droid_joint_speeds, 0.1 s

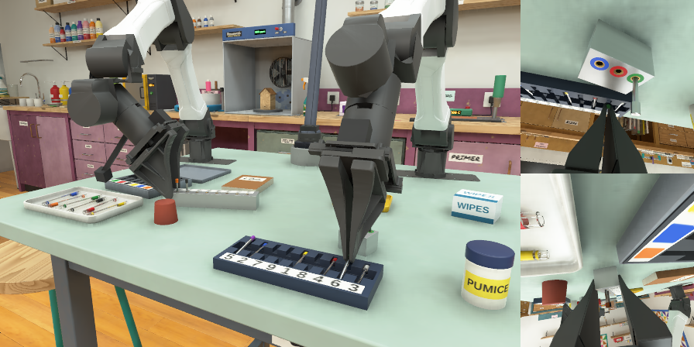R joints 8 31 91 58 46 -91, 439 -161 23, -10 69 -71, -99 -15 -1, 30. L joints 14 42 73 27 93 4, 603 170 28, 60 -10 -79, 16 99 0, 3. Camera 997 200 205, -92 -32 -23, -32 95 -1

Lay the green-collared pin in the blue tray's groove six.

[0.00, 0.00, 0.00, 0.00, 0.00, 0.00, 0.74, 0.00, 0.04, -0.06, 0.00, 0.00, 0.00, 0.75]
